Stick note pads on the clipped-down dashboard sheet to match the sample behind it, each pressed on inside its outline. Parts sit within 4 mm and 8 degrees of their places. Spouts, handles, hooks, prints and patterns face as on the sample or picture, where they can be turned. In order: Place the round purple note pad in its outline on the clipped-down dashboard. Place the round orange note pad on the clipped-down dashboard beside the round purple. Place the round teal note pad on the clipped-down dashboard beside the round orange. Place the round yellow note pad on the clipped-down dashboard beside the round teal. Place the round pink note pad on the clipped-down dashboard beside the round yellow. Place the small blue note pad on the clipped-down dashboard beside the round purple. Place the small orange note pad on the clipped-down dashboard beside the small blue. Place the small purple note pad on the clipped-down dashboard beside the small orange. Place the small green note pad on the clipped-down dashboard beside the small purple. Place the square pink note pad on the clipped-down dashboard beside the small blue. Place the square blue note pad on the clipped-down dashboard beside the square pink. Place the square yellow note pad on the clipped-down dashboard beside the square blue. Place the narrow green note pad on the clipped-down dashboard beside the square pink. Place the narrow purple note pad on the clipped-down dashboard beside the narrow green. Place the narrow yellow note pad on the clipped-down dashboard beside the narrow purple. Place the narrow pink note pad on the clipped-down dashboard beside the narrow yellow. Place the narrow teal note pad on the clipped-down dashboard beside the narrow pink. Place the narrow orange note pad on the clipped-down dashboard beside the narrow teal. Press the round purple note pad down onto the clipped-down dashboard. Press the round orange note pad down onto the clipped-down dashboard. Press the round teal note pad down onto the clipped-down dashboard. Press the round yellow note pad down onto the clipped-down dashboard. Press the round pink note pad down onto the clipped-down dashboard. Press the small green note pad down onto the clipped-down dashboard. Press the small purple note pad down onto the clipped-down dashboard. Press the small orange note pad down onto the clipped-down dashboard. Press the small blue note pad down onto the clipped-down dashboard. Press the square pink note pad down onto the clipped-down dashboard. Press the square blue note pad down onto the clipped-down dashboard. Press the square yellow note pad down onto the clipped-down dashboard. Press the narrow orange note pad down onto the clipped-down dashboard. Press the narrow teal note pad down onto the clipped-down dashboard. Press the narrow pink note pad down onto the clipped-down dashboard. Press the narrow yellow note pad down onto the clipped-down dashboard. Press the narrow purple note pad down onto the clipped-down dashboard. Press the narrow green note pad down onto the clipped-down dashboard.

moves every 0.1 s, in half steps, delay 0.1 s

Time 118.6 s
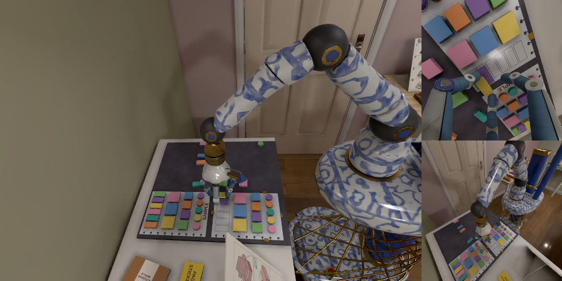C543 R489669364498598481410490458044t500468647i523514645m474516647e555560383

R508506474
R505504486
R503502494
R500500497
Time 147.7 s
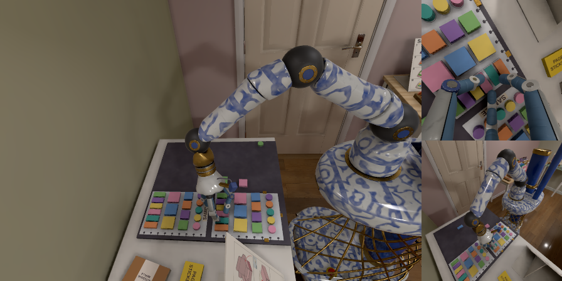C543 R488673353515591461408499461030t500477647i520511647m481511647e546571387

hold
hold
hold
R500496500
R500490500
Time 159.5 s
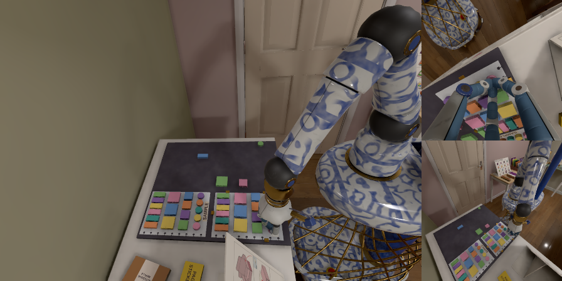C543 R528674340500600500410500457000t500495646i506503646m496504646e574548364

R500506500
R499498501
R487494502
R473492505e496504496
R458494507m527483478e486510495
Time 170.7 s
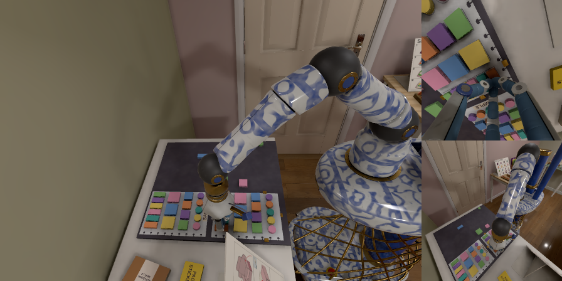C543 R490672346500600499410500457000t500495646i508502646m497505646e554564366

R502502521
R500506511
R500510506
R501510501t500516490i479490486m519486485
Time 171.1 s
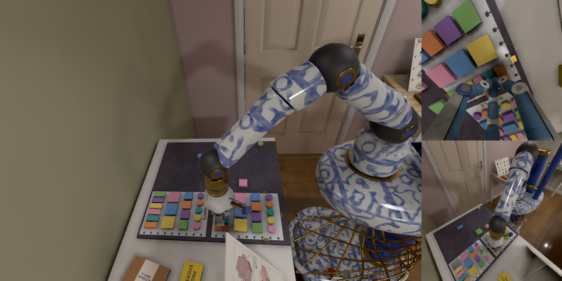C543 R490673349500600499410500457000t500495646i508502646m497505646e554563368

R500510500t500509495i487495493m511491492
R500510500i488495493m510491493
R500504500t500517490i479490486m519486485
R501496501t500522486i473487479m525483478
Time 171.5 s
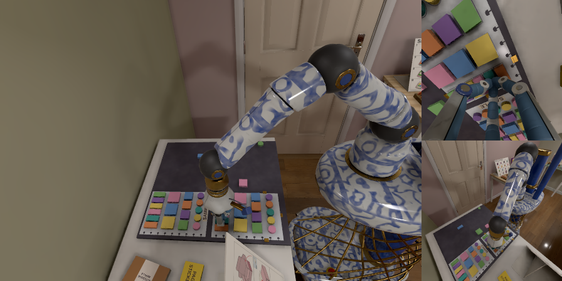C543 R490674350500600499410500457000t500495646i508503646m497505646e554564368

R502492507i473486479m525482478
R503490514i473486479
R503494523
R504498528
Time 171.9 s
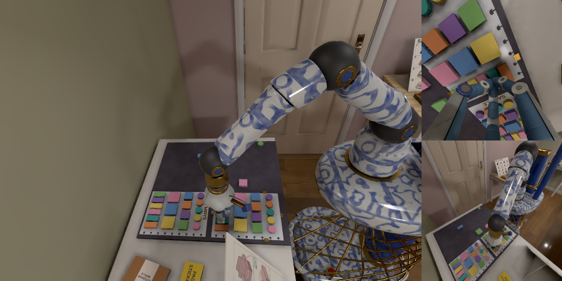C543 R490672351500600499410500457000t500496646i508502646m498506646e555563369

R503502523
R502506513
R500508503
R500510500t500516490i479490486m518486485
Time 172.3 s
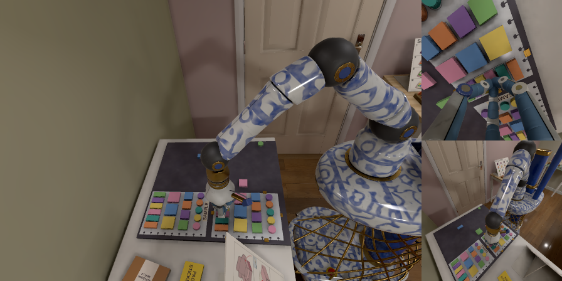C543 R491673356500600499410500457000t500496646i508502646m498506646e555562371

R500510500t500509495i487495493m511491493
R500510500i488495494m510491494
R500504500t500516490i479490486m519486485
R500496500t500522486i473487479m525482478
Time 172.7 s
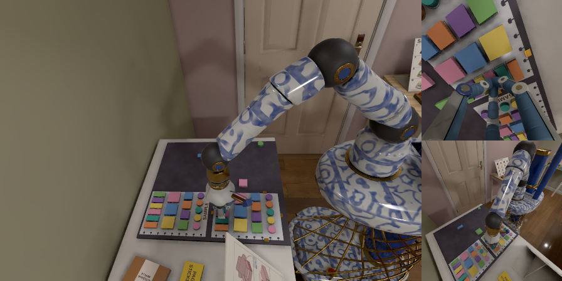C543 R491674356500600499410499457000t500495646i508503646m497505646e554562371

R500492506i472486479
R500490514
R501494523
R501498525
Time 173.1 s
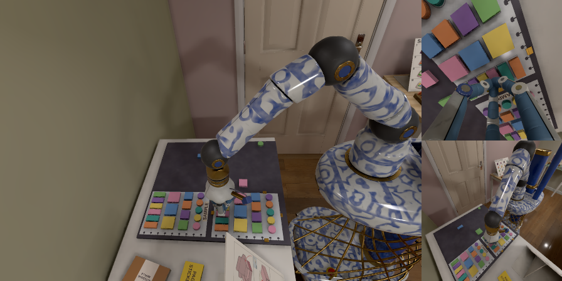C543 R491672357500600499410500457000t500495646i508502646m498506646e555562372

R502502518
R502506510
R502510504t500519488i476489482m522484481
R500510503t500512493i483493490m514488489
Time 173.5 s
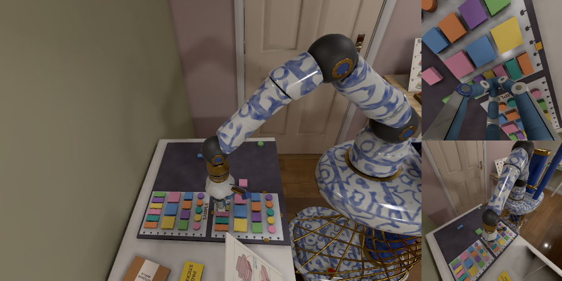C543 R491673361500600499410500457000t500495646i508502646m498506646e555561373

R500510500t500505497i491498496m506493496
R500510500t500506496m507493495
R500504500t500515492i481492488m516487488
R501496501t500522486i473487479m525483478
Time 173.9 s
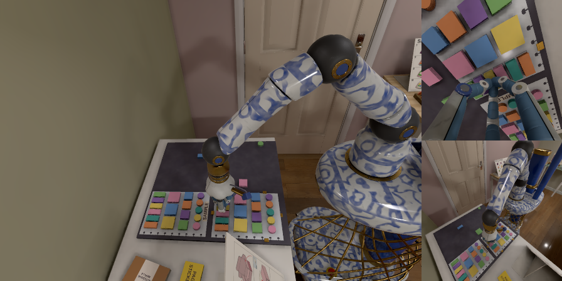C543 R491674361500600499410499457000t500494646i508502646m497505646e555561373

R502492507
R500490514i473487479m524482478
R501494523t500522486i472487479
R502498527
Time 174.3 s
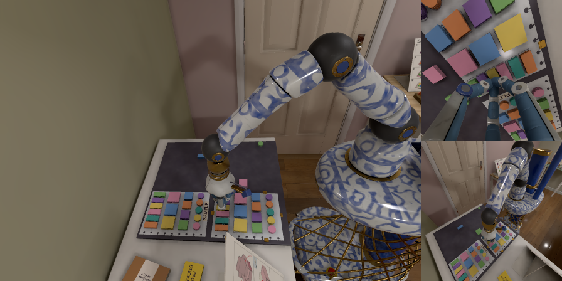C543 R491672363500600499410500457000t500495646i508502646m498506646e555561374

R503502520
R503506511m524481478
R500508506
R499510501t500515491i479491486m518485486
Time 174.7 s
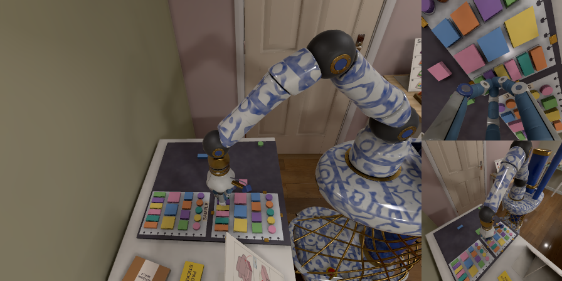C543 R492673367500600499410500457000t500496646i508502646m498506646e555560376

R500510500t500509495i487495493m510490493
R500510500t500508495i488496493m509491493
R500504500t500516490i478490485m518485485
R500496500t500522486i472487479m524482478
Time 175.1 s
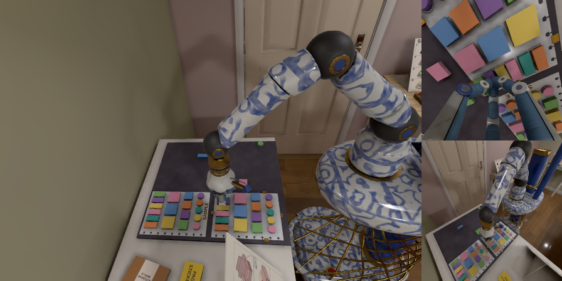C543 R492674367500600499410499457000t500495646i509502646m498506646e555561376

R500492506
R500490514i472487479m524481478
R501492523
R499496527
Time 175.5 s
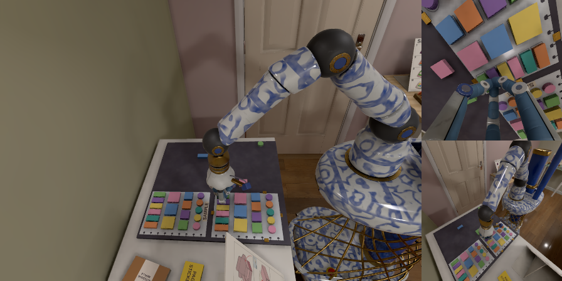C543 R492672369500600499410500457000t500496646i508502646m498506646e556560377

R499502521
R500508511
R500510503
R500510503t500515490i479491486m518485485
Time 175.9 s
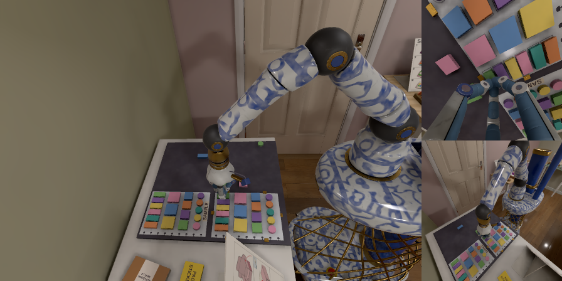C543 R492673373500600499410500457000t500496646i508502646m498506646e555560379

R500510500t500509495i487495493m510490493
R500510500t500508496i487496494m509491494
R500512500t500516490i478491486m518485485
Rt500521486i472487479m524482478
Rt500522486m524481478
hold
R501510501
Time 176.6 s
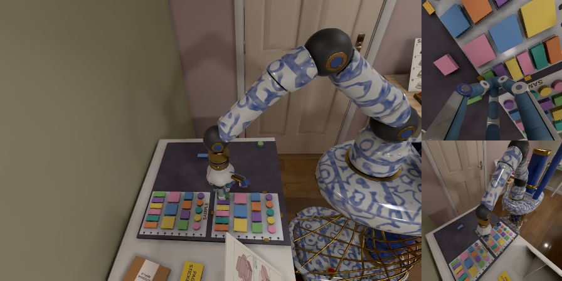C543 R491674373500600499410499457000t500496646i508502646m499506646e555560379

R501502501
R501492501e504496490
R501488501e507494490
R504486501t500521487i473487480m523482479e507492498
R509478508t500507494i485494489m511490489
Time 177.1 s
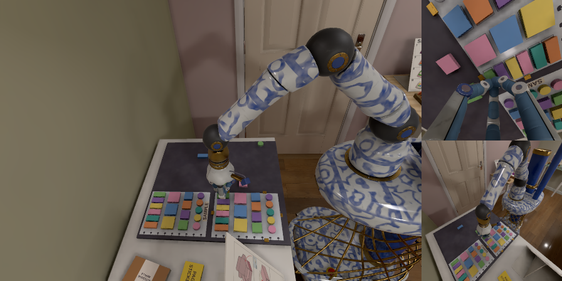C543 R492672373500600499410500457000t500496646i508502646m499506646e556560378

R515466517t500481500i509508499m485505499
R526452525t500462502i526519501m472512501
R536442534t500467501i526519502m467515502
R545438543t500479500i521513501m475512502
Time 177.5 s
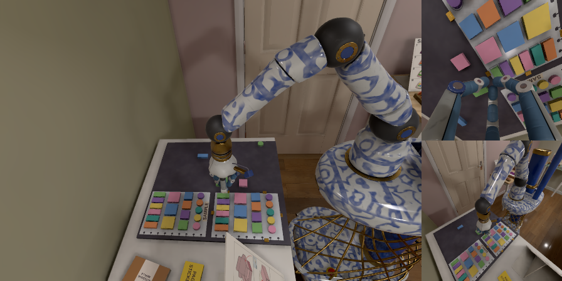C543 R495665376500600499410499457021t500478647i516508645m488509645e561555380

R551438548
R555442552501500499500
R557446554i502501500
R554454551
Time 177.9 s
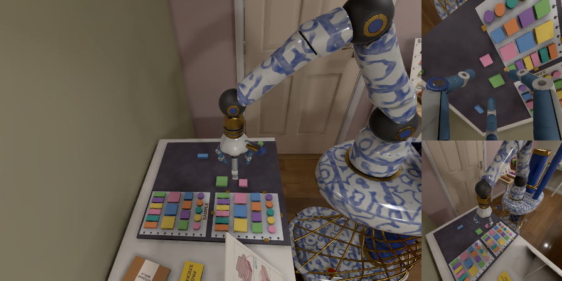C543 R505652386499600500410499457068t500457647i536521646m464521647e574545385

R549462547
R539472537
R529482528
R516490518
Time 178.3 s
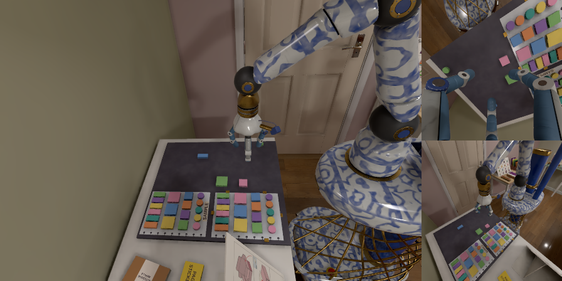C543 R516644396499600500410499457069t500457647i537521647m463521647e586540388

R509494511
hold
hold
hold
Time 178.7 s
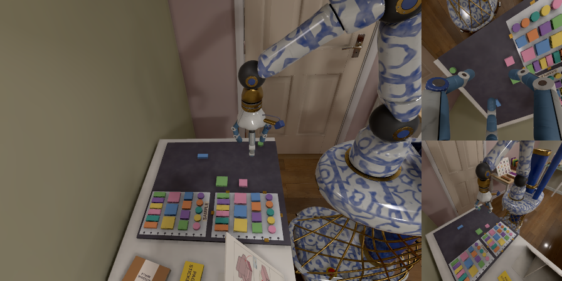C543 R518643398500600500410500457069t500457647i537521647m463521647e588539388

hold
hold
hold
hold
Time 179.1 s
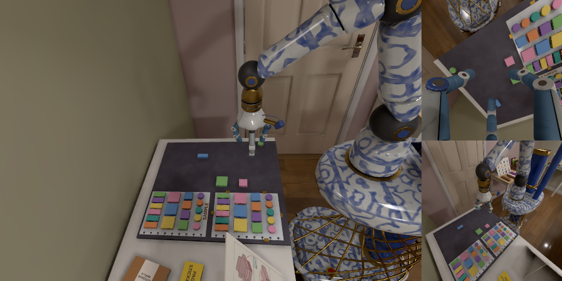C543 R518643398500600500410500457069t500457647i537521647m463521647e588539388

hold
hold
hold
hold
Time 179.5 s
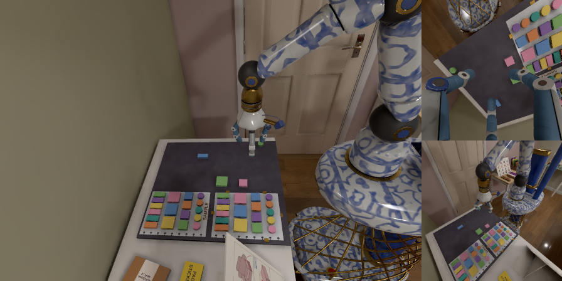C543 R518643398500600500410500457069t500457647i537521647m463521647e588539388

done
